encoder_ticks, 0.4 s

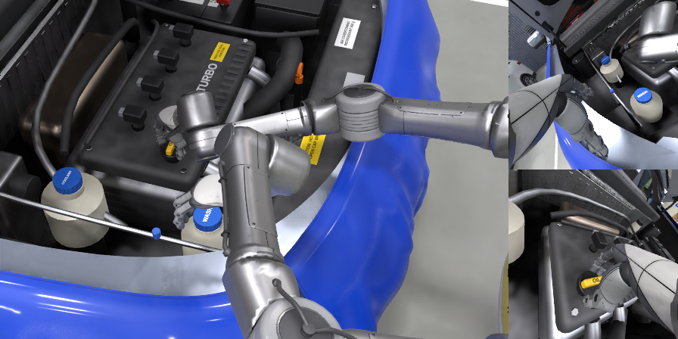R joints 65 28 -56 50 32 -74 77, 868 -288 857, 0 0 -100, 76 -65 0, 49, tips 14 20 134, 24 86 135, 6 85 135, -11 81 131. L joints 102 45 -83 95 -108 74 -104, 643 25 1065, 0 0 -100, -100 0 0, 104, tips 9 10 133, 25 -112 135, 6 -113 135, -11 -113 131. Torso joints 692. Camera 399 683 2029, 17 -63 -76, -96 -28 1
2786,2370,1409,2615,2408,1205,2924,49,14,20,134,24,86,135,6,85,135,-11,81,131,3210,2564,1107,3132,821,2894,863,104,9,10,133,25,-112,135,6,-113,135,-11,-113,131,692

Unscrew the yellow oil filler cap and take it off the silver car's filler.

2762,2481,1409,2704,2673,1448,2367,35,17,55,124,24,63,131,6,72,132,-11,79,131,3210,2565,1107,3130,822,2893,861,104,9,10,133,25,-112,135,6,-113,135,-11,-113,131,692
